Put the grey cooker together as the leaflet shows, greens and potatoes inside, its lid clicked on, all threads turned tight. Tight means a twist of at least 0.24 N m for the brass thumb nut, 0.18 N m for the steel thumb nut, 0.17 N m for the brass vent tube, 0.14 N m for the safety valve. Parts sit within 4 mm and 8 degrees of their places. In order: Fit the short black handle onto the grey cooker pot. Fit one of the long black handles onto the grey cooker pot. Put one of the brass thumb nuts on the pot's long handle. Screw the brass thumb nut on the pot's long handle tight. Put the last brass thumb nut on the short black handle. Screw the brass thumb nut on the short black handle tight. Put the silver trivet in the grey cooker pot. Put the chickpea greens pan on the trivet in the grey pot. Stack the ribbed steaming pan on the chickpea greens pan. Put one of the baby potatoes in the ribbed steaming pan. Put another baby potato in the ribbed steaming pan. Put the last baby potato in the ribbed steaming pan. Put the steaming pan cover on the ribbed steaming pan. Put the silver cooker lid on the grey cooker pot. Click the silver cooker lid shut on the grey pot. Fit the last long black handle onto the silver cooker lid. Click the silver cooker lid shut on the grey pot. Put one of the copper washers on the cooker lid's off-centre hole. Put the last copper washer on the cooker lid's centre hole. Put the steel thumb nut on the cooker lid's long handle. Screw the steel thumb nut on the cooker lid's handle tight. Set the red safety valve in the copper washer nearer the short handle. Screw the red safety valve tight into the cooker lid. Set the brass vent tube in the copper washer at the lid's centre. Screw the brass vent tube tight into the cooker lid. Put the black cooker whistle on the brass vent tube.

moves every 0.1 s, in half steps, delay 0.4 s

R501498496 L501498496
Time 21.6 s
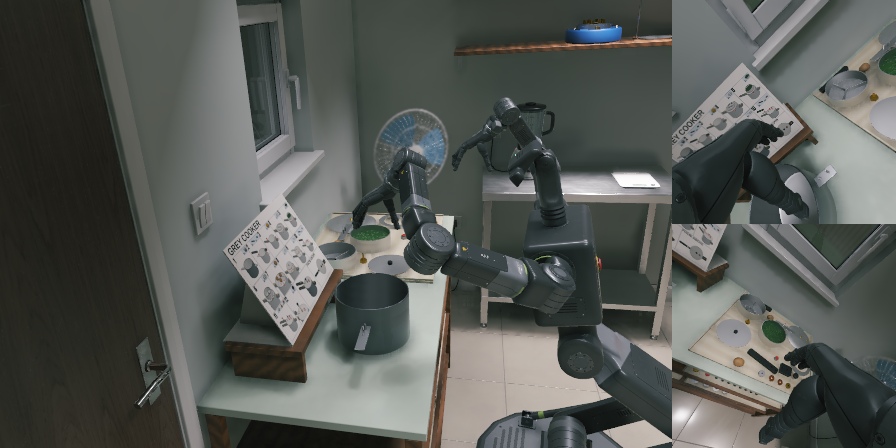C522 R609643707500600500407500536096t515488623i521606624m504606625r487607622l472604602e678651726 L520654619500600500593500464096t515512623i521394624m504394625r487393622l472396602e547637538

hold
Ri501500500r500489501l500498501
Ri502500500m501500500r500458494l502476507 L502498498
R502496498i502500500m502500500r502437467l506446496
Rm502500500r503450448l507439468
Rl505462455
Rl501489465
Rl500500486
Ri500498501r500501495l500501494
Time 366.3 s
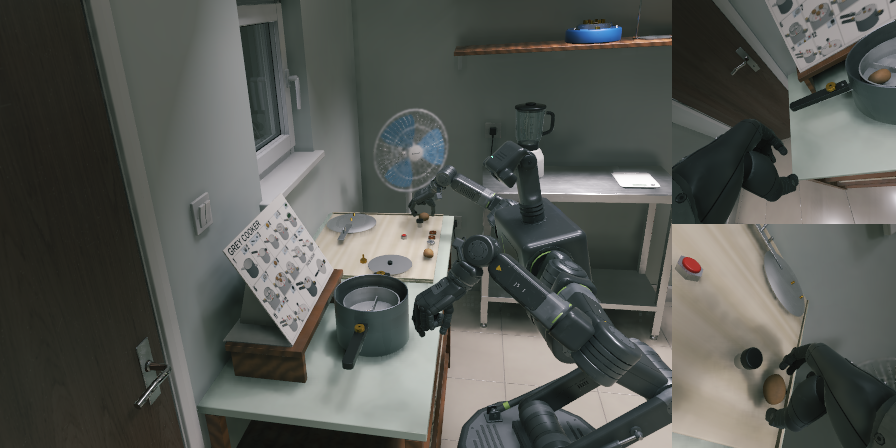C522 R577717794511594532405500532059t515509625i524584625m506584626r490540566l479539560e655700734 L544677513500600500599500512019t515477625i515430625m506457575r490460566l478461560e620666470

hold
Rt500506500i500495500m500495500
Rt500512500i500489500m500489500
Rt500512500i500488500m500488500
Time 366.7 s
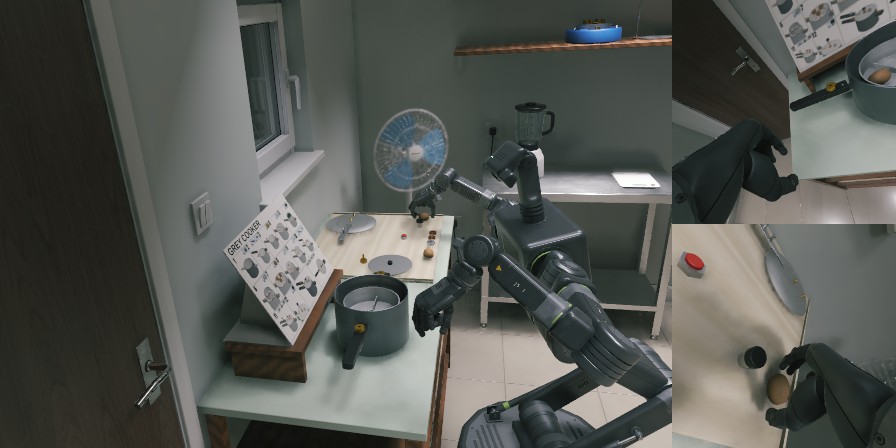C522 R577719794511594532405500532059t515509625i524584625m506584626r490540566l479539560e656700734 L544677513500600500599500512019t515477625i515430625m506457575r490460566l478461560e620666470

Rt500511500i500489500m500489500
Rt500503499i500499499m500499499
Rt501508498i499497499m500499498r500500498l500500498
Rt501513497i499495499m500497498r500500497l501500497
Rm500495499
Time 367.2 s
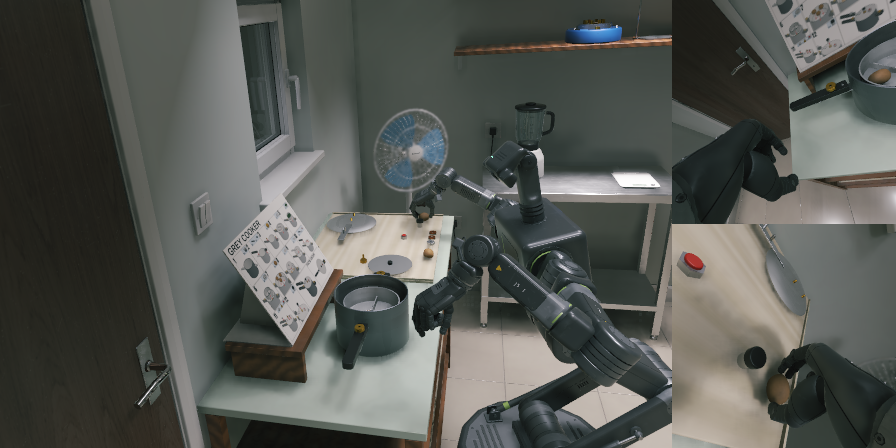C522 R577719794511594532405500532040t515519625i524575625m506574626r490540566l479539560e656700734 L544677513500600500599500512019t515477625i515430625m506457575r490460566l478461560e620666470

Rt501512498i499491499m500493499r500500497l501501497
R500498498t501510499m500494499r500500497
Rt501508499i499493499m500496499l500500498
Rt501510498r500500497l500500498
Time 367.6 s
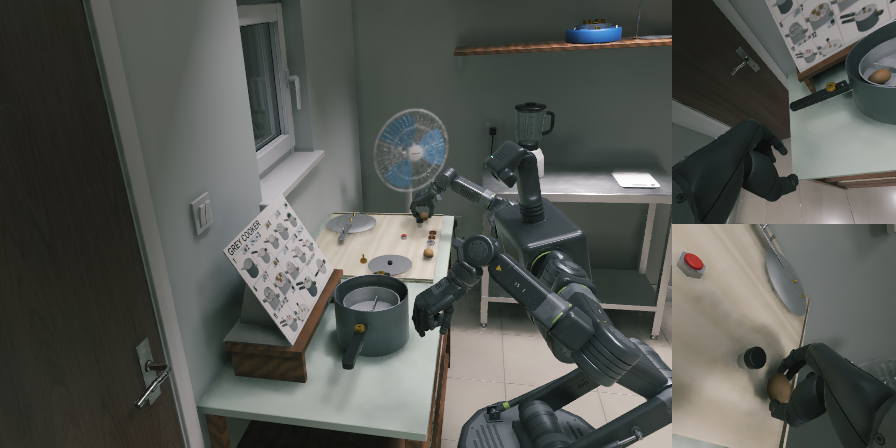C522 R577719794511594532405500532037t515521624i524575625m506572625r490540564l479539558e656700734 L544677513500600500599500512019t515477625i515430625m506457575r490460566l478461560e620666470

Ri499495499l500500498
R500496500r500501497l500501498
R498480498
R497462494e491492507
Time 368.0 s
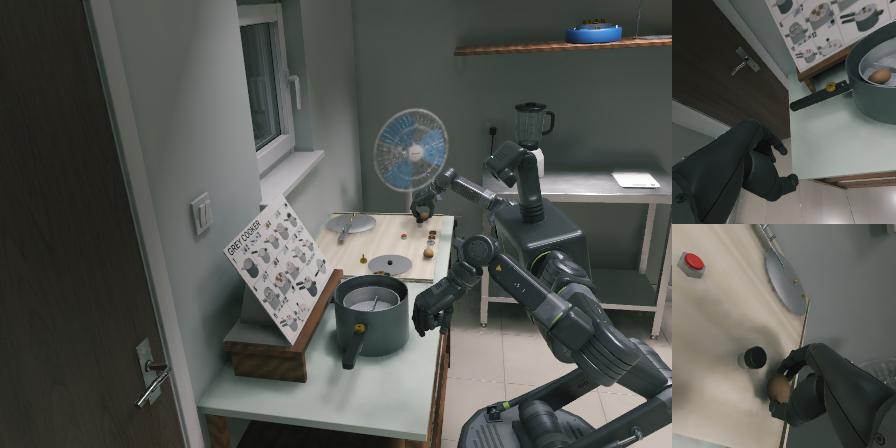C522 R577719794511594532405500532036t515520624i524573625m506571625r491540561l479540555e656700734 L544677513500600500599500512019t515477625i515430625m506457575r490460566l478461560e620666470

R488448470500494500500i499494499r499501499l500501498e491492507
R480442443500490500500e489494507
R469452415500484500500e495496503
R463468398500482500500t501511498i500493499m500496499r500502499e498498502
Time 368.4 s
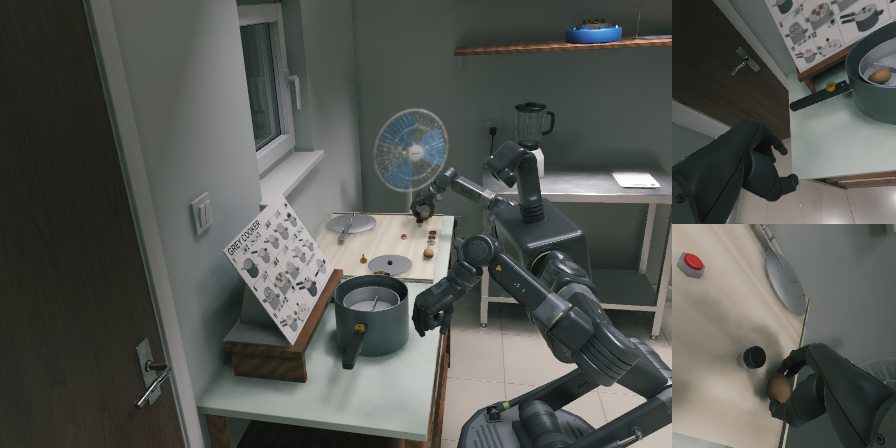C522 R578718794511594532405500532036t515521624i524574625m506571625r491541557l479541553e656700734 L544677513500600500599500512019t515477625i515430625m506457575r490460566l478461560e620666470

R460482390500480500500t501512498i499492499m500495499e496498501
R460484390500480500500t502514497e494496503
R460484390498480500500i499492498e485490508
R460482390498480500500e480486511
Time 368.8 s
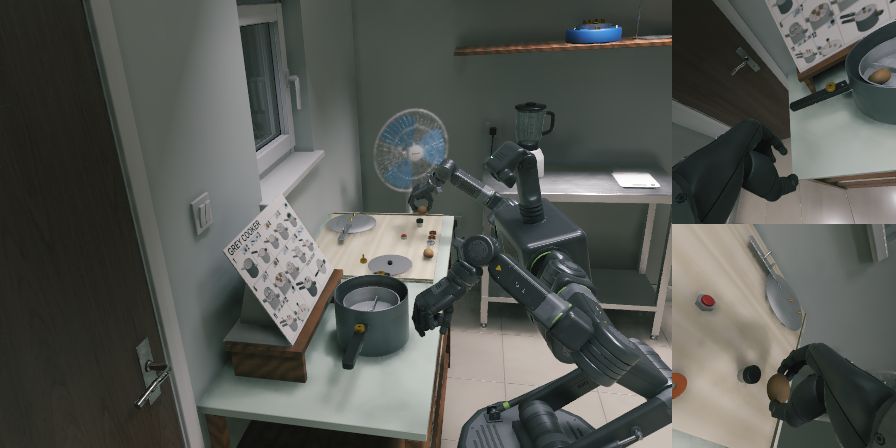C522 R574707784509594533403500526036t515521624i524574625m506571625r490542556l478542551e654699735 L544677513500600500599500512019t515477625i515430625m506457575r490460566l478461560e620666470

R460482392498480500500e474482515
R459482389498480500500e465478517
R460484392498480500500e461472519
R460482392500480500500t501512498e457466520
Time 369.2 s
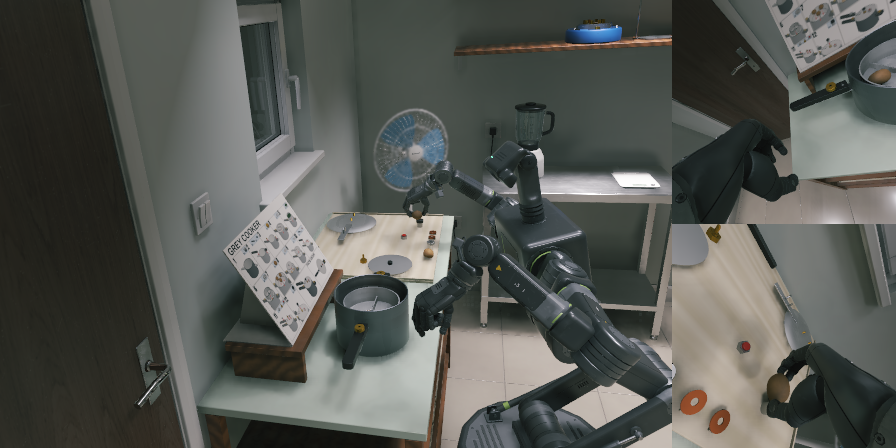C522 R566704761504594534401500512036t515521624i524573626m506571625r490543556l478542551e653698736 L544677513500600500599500512019t515477625i515430625m506457575r490460566l478461560e620666470

R460484392500480500500t501513497e451456520
R462482392500480500500t500509498i499494499m500497499e441448518
R462484392498480500500e435446517
R460484392498480500500
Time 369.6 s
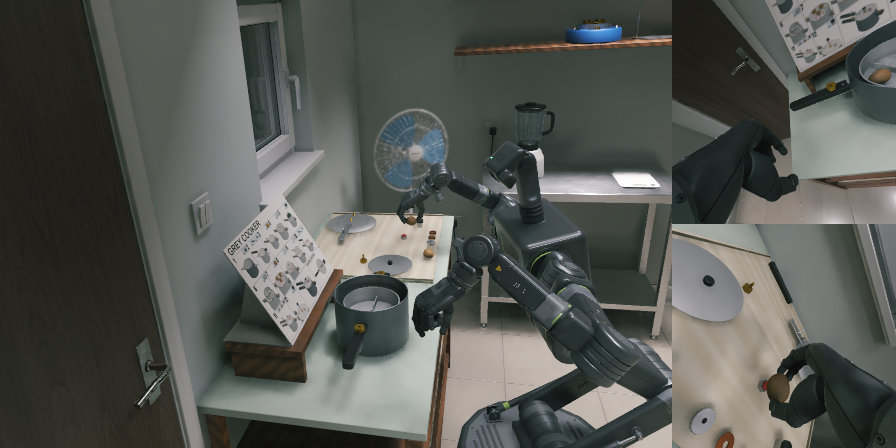C522 R557700739499594534400500498036t515521624i524573625m506571625r490543556l478542551e646693739 L544677513500600500599500512019t515477625i515430625m506457575r490460566l478461560e620667470

R460482392498480500500t501511498i499493499m500496499
R460482392498478500500t502513498
R462482392500478502500t502514498i499492499m500495499
R462482392500480502500
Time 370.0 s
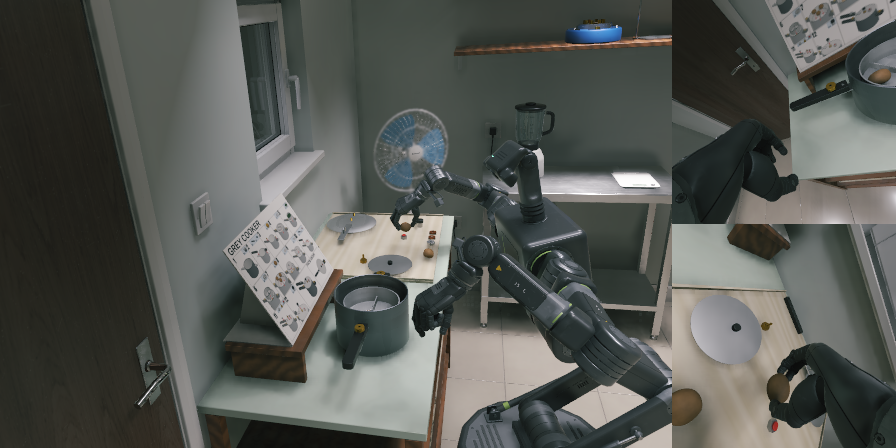C522 R549697716495594534401500484036t515521624i524573625m506571625r490543556l478542551e635683743 L544677513500600500599500512019t515477625i515430625m506457575r490460566l478461560e620666470

R462482392498480500500t501511498i499492499m500496499e409422473
R460482392498480500500t501513497m500495498e408422463
R462482394498480502500t501511498m500496499e415428456
R462482394500480502500t501513497m500495498
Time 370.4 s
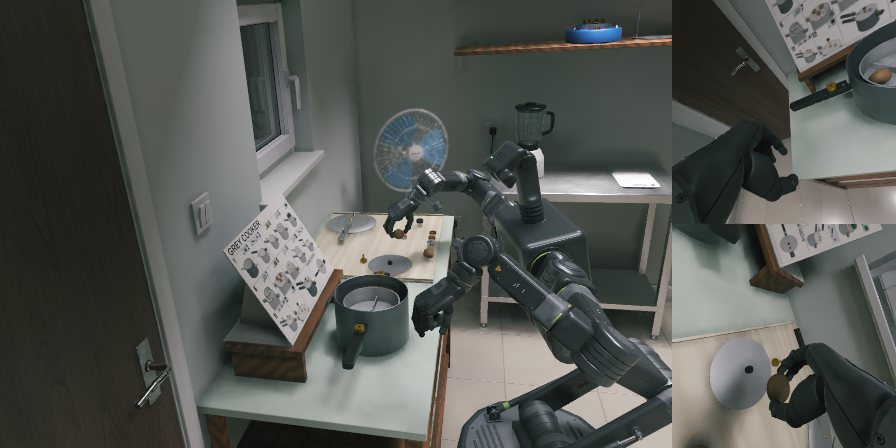C522 R541694694490594533405500469036t515521624i524574625m506571625r490543556l478542551e618668744 L544677513500600500599500512019t515477625i515430625m506457575r490460566l478461560e620666470

R462482394500480502500i499491498
R462482394498480500500t501511498i499492499m500496499
R464482394498480500500t501513498
R464480394498480502500t501514497i499492498m500495499e431460426
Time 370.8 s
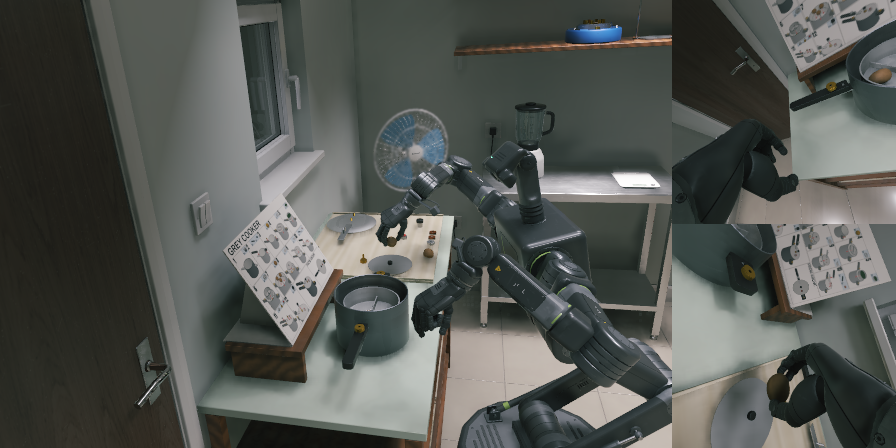C522 R533691671485594531410500456036t515521624i524574626m506571625r490543556l478542551e598652736 L544677513500600500599500512019t515477625i515430625m506457575r490460566l478461560e620666470

R464482394500480502500e436464423
R462482394500480502500e438472419
R462482394498480502500e445478418
R462480396498480502500
